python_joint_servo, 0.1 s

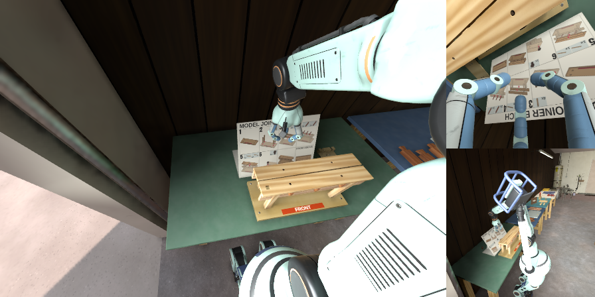R joints 5 1 110 -17 61 -26, 385 -98 298, 0 -26 -97, 87 47 -13, 34, tips 0 -25 146, 21 12 146, -22 13 146. Torso joints 267. Base. Head -10 52. Camera 47 197 710, 61 -11 -79, -17 -99 0
arm.servo_j([0.087, 0.009, 1.926, -0.289, 1.060, -0.453])
arm.gripper.move(0.034)
arm.move_thumb(0.000, -0.025, 0.146)
arm.move_index(0.021, 0.012, 0.146)
arm.move_middle(-0.022, 0.013, 0.146)
torso.move(0.267)
base.move(0.000, 0.000, 0.000)
head.move(-0.173, 0.906)

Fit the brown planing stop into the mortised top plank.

arm.servo_j([-0.018, 0.122, 1.757, -0.383, 1.153, -0.473])
arm.gripper.move(0.028)
arm.move_thumb(0.000, -0.024, 0.146)
arm.move_index(0.020, 0.012, 0.146)
arm.move_middle(-0.021, 0.013, 0.146)
